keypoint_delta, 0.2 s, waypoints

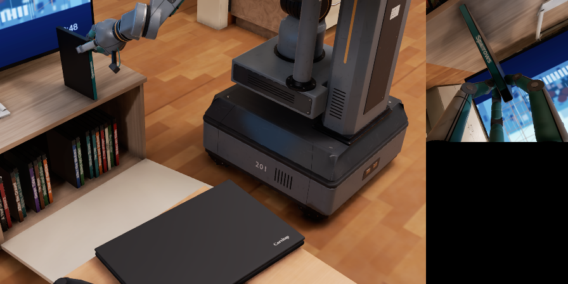R -319 800 1532, -69 54 48, -66 -74 -13, 7, tips 0 -6 146, 18 12 146, -6 2 145. Camera 1327, 2 59 81, 100 -3 0

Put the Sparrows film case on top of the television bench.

R501507500505508500490491497t500522485i472482481m526486478
